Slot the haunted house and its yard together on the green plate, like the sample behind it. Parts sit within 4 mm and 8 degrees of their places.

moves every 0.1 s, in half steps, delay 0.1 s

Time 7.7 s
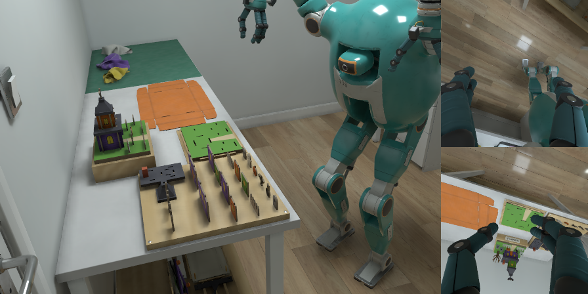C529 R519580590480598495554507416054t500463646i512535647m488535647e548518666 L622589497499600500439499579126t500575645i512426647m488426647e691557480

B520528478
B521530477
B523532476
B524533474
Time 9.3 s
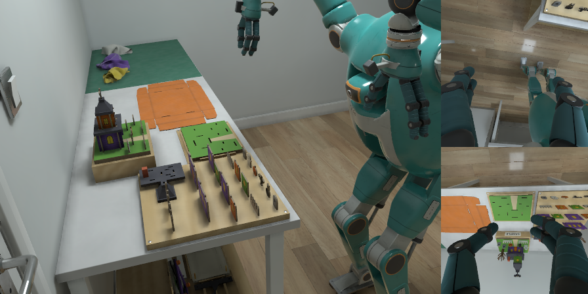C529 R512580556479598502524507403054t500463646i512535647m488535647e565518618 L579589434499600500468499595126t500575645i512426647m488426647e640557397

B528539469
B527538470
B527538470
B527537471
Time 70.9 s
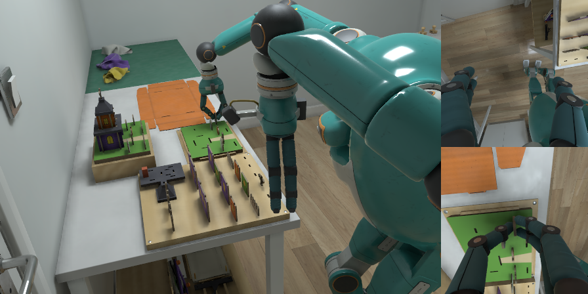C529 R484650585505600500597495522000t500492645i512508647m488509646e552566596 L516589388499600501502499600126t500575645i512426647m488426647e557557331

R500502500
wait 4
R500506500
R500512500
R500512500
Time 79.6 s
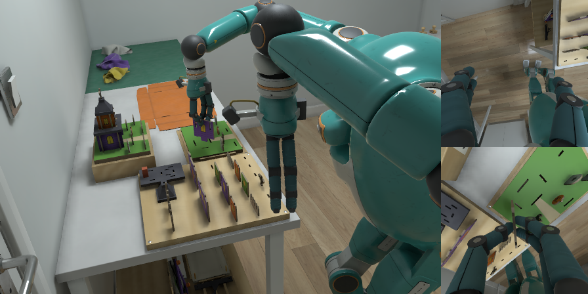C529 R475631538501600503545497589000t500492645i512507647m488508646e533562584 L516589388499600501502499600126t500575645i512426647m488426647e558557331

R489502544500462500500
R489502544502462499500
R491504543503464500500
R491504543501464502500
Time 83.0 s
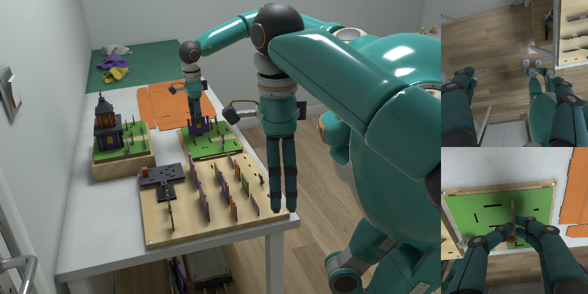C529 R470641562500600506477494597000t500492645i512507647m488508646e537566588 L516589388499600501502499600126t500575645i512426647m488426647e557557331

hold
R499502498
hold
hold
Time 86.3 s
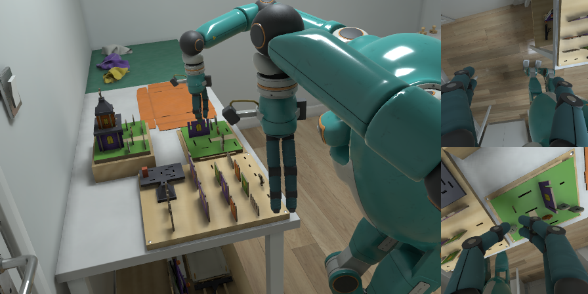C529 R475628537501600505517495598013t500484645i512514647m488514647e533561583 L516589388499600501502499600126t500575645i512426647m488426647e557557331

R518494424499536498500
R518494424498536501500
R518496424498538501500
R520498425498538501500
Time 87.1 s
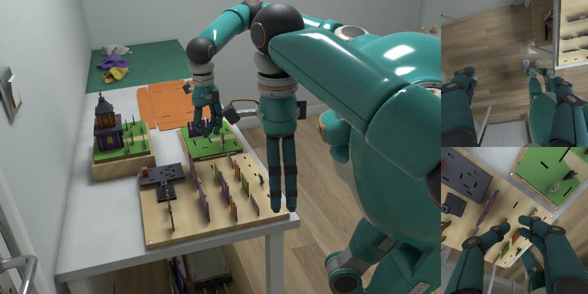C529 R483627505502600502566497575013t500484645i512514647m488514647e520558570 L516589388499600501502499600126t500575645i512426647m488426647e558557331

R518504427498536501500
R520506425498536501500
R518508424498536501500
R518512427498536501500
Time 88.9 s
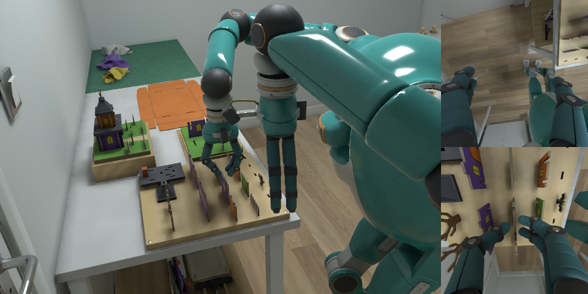C529 R492637469499600501597500525013t500484645i512514647m488514647e506561541 L516589388499600501502499600126t500575645i512426647m488426647e558557331

R500530500
R500526500
R500516500498502501500
R500508500
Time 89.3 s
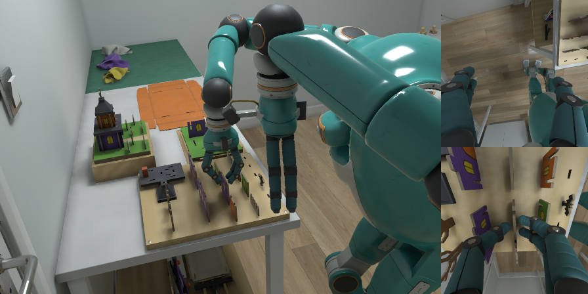C529 R492643469499600501597500525013t500484645i512514647m488514647e505564540 L516589388499600501502499600126t500575645i512426647m488426647e558557331

hold
hold
Rt500504500i500495500m500496500
Rt500505500m500495500
Rt500505500i500494500m500495500
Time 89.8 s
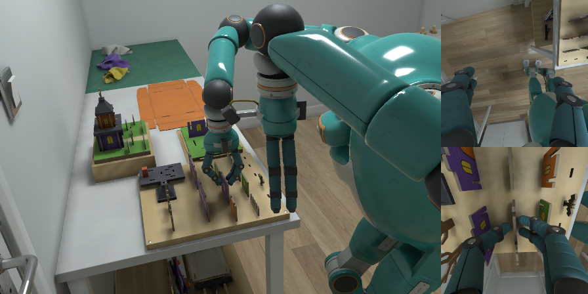C529 R492644469499600500597501525012t500485645i512514647m488514647e505565541 L516589388499600501502499600126t500575645i512426647m488426647e558557331

Rt500505500i500494500m500495500
Rt500505500i500494500m500495500
Rt500500499i500499500m500495500
Rt500504498i500496498m500497499
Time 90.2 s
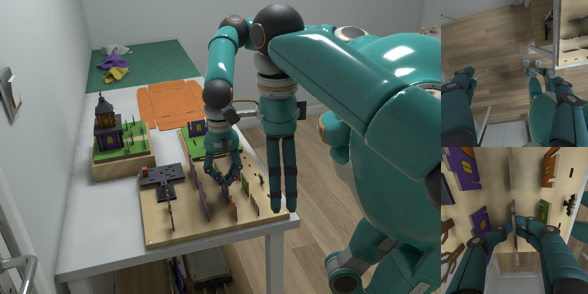C529 R492644469499600500597501525001t500490646i512508648m488509647e505565541 L516589388499600501502499600126t500575645i512426647m488426647e558557331

Rt500512494i500491495m500492496
Rt500519491i500486493m500488494
Rt500519490i500486493m500487493
Rt500519490i500485493
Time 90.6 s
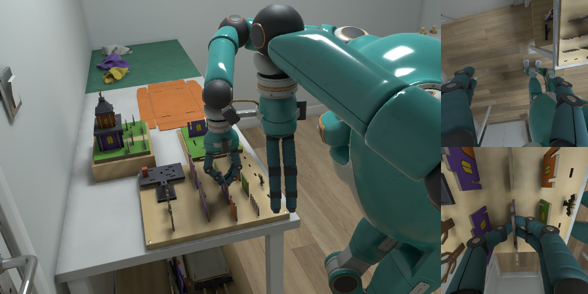C529 R492644469499600500597501525000t500491645i512507647m488507647e505565541 L516589388499600501502499600126t500575645i512426647m488426647e557557331

Rm500486493
hold
hold
R500492500
R500482500
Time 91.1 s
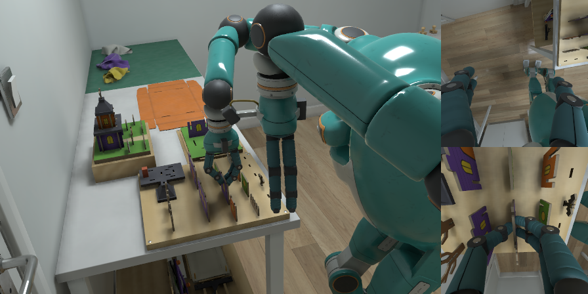C529 R492643469499600500597501525000t500491645i512507647m488507646e505564541 L516589388499600501502499600126t500575645i512426647m488426647e557557331

R500470500
R501460502500498500500
R498450510500492500500
R495444519502486499500
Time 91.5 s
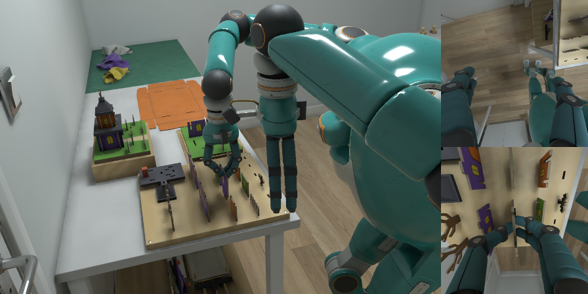C529 R492635470499600500596501527000t500492645i512507647m488507646e507560542 L516589388499600501502499600126t500575645i512426647m488426647e558557331

R494450533502480499500
R489460544502472499500
R487470554500466500500e519486543
R485478558500464500500e521490545
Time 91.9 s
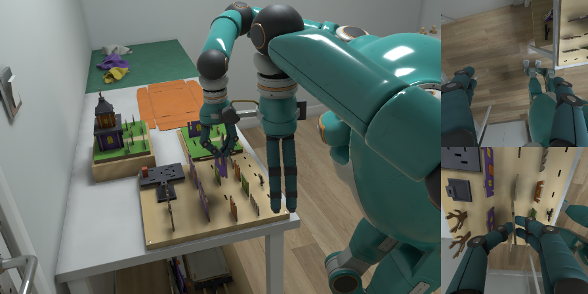C529 R490626479500600501589500545000t500492645i512507647m488507646e510556550 L516589388499600501502499600126t500575645i512426647m488426647e558557331

R486486560502464499500e521496545
R488492558502462499500
R485496558502462499500
R484500559502462499500
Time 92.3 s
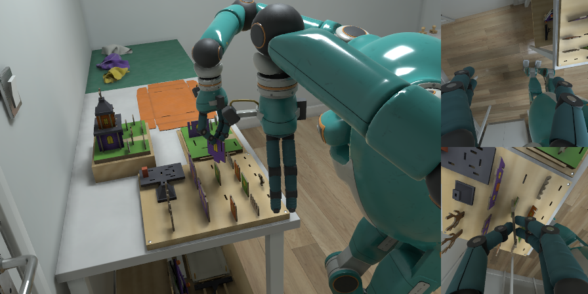C529 R487623491500600501573499568000t500492645i512507647m488507646e515556560 L516589388499600501502499600126t500575645i512426647m488426647e558557331

R485502561502462499500
R486504560502462499500
R485506558502462499500
R485508558503464500500
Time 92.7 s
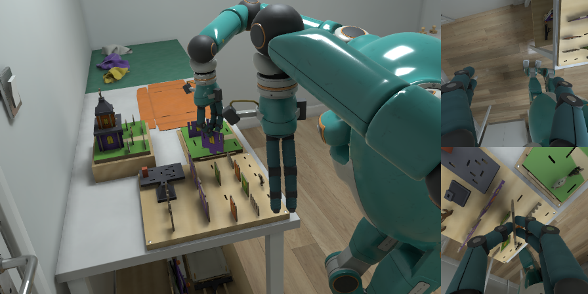C529 R484624503501600502554497584000t500492645i512507647m488507646e518558567 L516589388499600501502499600126t500575645i512426647m488426647e558557331

R485510558503464500500
R485512558502462499500
R486514560502462499500
R486514560500462500500e525500528
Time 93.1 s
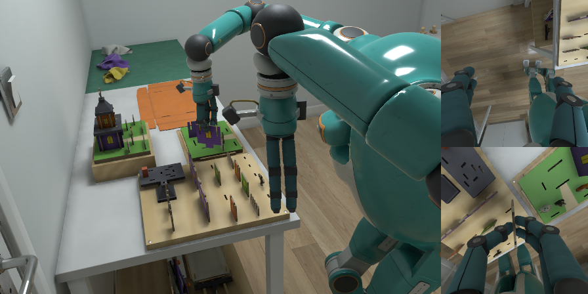C529 R481626515502600504529496596000t500492645i512507647m488507646e523560574 L516589388499600501502499600126t500575645i512426647m488426647e558557331

R486516560501462502500e524504527
R487518557503462500500e523506525
R488522556502464499500
R487520551500468500500
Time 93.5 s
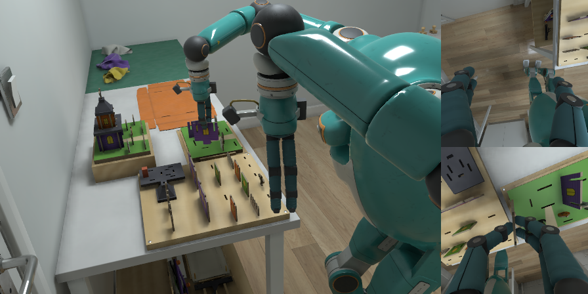C529 R478630528501600505502495600000t500492645i512507647m488507646e528562579 L516589388499600501502499600126t500575645i512426647m488426647e558557331

R489522544501472502500
R492520538501476502500
R493520529502480499500
R493518523502486499500
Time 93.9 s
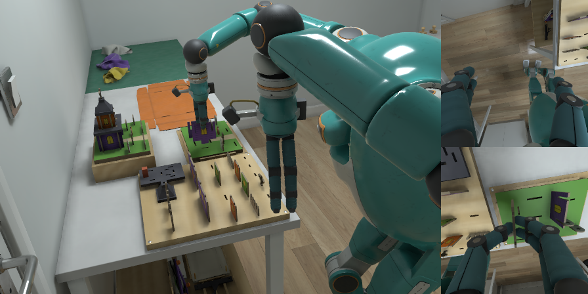C529 R476635538500600505480495598000t500492645i512507647m488507646e532564583 L516589388499600501502499600126t500575645i512426647m488426647e558557331

R497516515500490500500
R499512508
hold
R500502500
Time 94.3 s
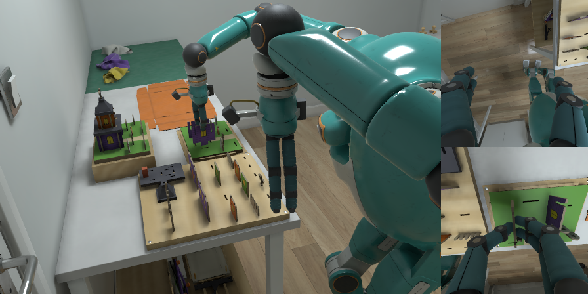C529 R475638540500600505476495597000t500492645i512507647m488507646e532565584 L516589388499600501502499600126t500575645i512426647m488426647e558557331

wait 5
R500502500
R500504500
R498508501499498498500
R498508501
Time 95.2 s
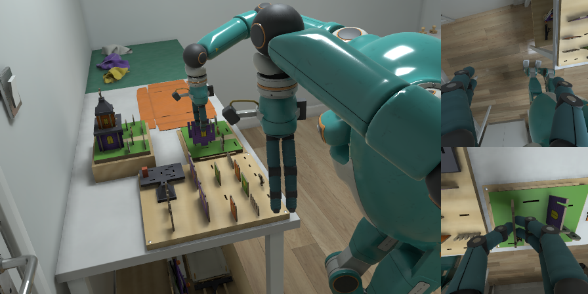C529 R475638540500600505476495597000t500492645i512507647m488507646e532565584 L516589388499600501502499600126t500575645i512426647m488426647e558557331

R498506501499500498500
R500504500
R500504500
R500504500
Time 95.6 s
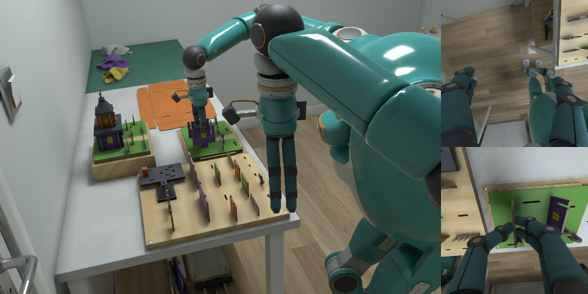C529 R475640540501600504475496597000t500492645i512507647m488507646e532566584 L516589388499600501502499600126t500575645i512426647m488426647e558557331

R500506500
R500508500
R500508500
R501506502
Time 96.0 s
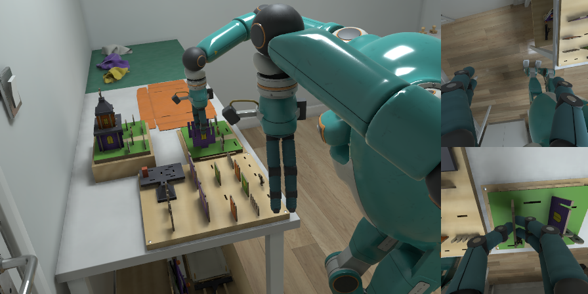C529 R475641540501600504475496597000t500492645i512507647m488507646e532567584 L516589388499600501502499600126t500575645i512426647m488426647e558557331

hold
hold
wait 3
R500506500
R500510500
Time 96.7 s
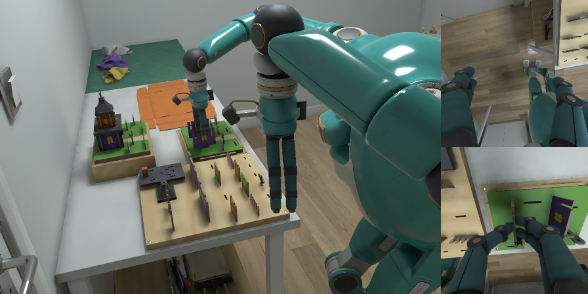C529 R475642540501600504475496597000t500492645i512507647m488507646e532567584 L516589388499600501502499600126t500575645i512426647m488426647e558557331

R500512500
R499508498t500513494i500489495m500489495
Rt500505498i500496498m500496498
Rt500499500i500501500m500501500
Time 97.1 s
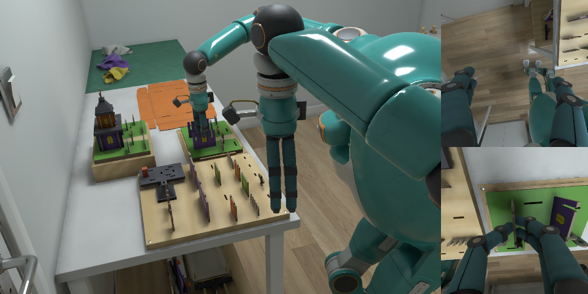C529 R475644540501600505475496597000t500492645i512507647m488507646e532568584 L516589388499600501502499600126t500575645i512426647m488426647e558557331

Rt500498500i500502500m500502500
Rt500497500i500503500m500503500
R500502500t500496500i500504500m500504500
Rt500494500i500506500m500505500
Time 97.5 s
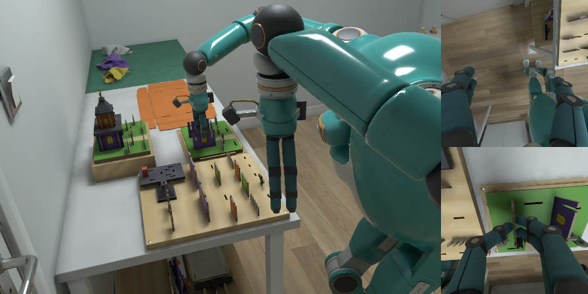C529 R475644540501600504475496597004t500489645i512510647m488510647e531568584 L516589388499600501502499600126t500575645i512426647m488426647e558557331

Rt500496500
Rt500498500i500503500
hold
hold
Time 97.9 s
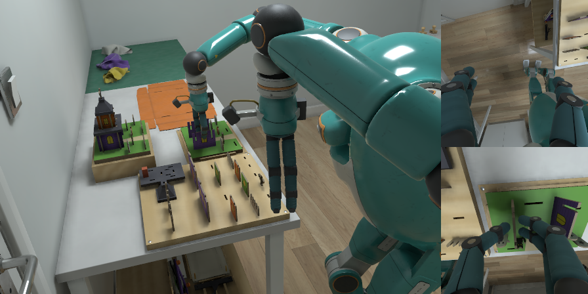C529 R475644540501600504475496597013t500484645i512515647m488514647e531568584 L516589388499600501502499600126t500575645i512426647m488426647e558557331

hold
R500488500
R500474500
R501460494500502500500
R500454487500506500500
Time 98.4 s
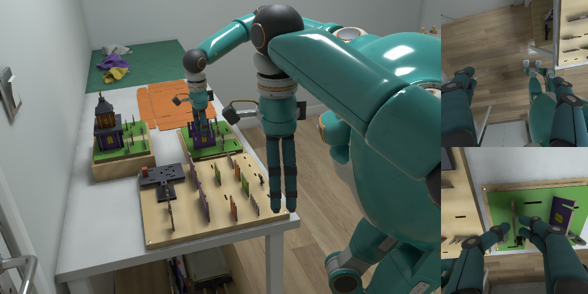C529 R475641540501600504475496597013t500484645i512515647m488514647e532567584 L516589388499600501502499600126t500575645i512426647m488426647e558557331

R500456472500516500500
R501464453500526500500
R502472442499532498500e477482475
R501478435497536500500
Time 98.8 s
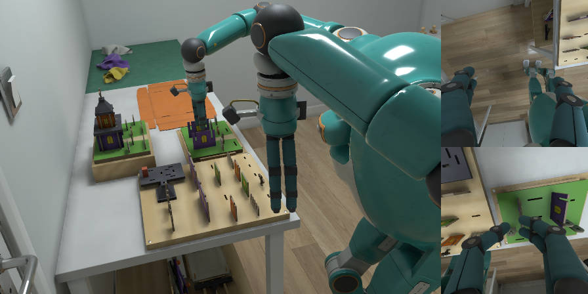C529 R475632534501600504486496599013t500484645i512515647m488514647e530564582 L516589388499600501502499600126t500575645i512426647m488426647e558557331

R501482435498536501500
R501486435500536500500
R501488435500536500500
R501490435498538501500
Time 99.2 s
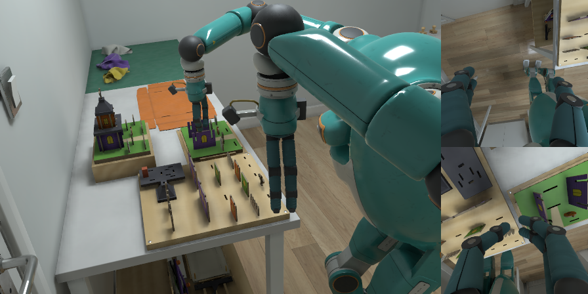C529 R476628520502600503513496599013t500484645i512515647m488514647e524561575 L516589388499600501502499600126t500575645i512426647m488426647e558557331

R503492436498538501500
R504494435500536500500
R503494433500536500500
R501496435498536501500
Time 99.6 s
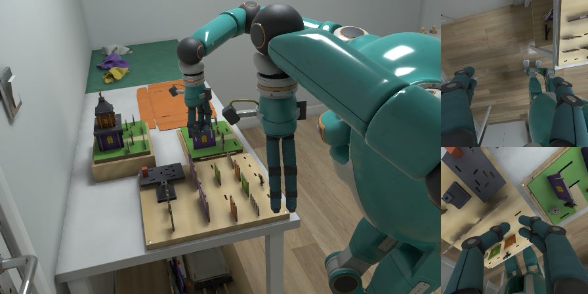C529 R476626505501600503542497591013t500484645i512515647m488514647e516561564 L516589388499600501502499600126t500575645i512426647m488426647e558557331

R501498435498536501500e476490455
R503498436497536500500
R504500435498538501500
R503500433498536501500
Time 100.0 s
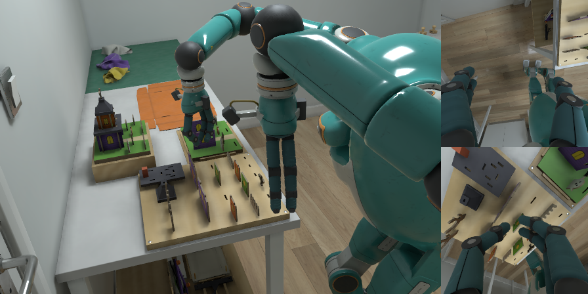C529 R477626491501600502565498576013t500484645i512515647m488514647e511559555 L516589388499600501502499600126t500575645i512426647m488426647e557557331

R501504435500536500500
R501506435500536500500
R503508436498536501500
R503510436498536501500
